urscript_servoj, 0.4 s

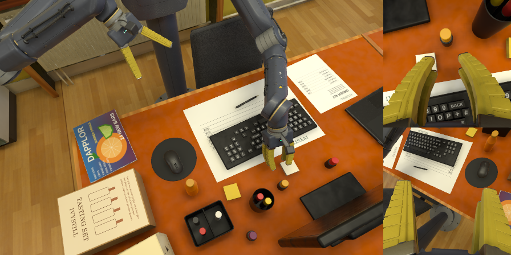R joints 87 46 -65 143 -131 98 48, 449 -102 1179, 41 44 -80, 38 -88 -28, 110. L joints 51 21 -43 70 54 -85 -126, 821 227 868, 54 -1 -84, -2 -100 0, 42. Camera 1003 -117 1754, -45 8 -89, 31 95 -7
servoj([1.5157, 0.8024, -1.1369, 2.4900, -2.2903, 1.7077, 0.8448]) # right
rq_move(0) # right
servoj([0.8909, 0.3649, -0.7559, 1.2185, 0.9470, -1.4876, -2.1990]) # left
rq_move(159) # left

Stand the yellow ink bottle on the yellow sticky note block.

servoj([1.5150, 0.8029, -1.1368, 2.4893, -2.2900, 1.7069, 0.8440]) # right
servoj([0.9028, 0.3548, -0.7596, 1.1814, 0.9304, -1.4494, -2.2226]) # left
rq_move(160) # left
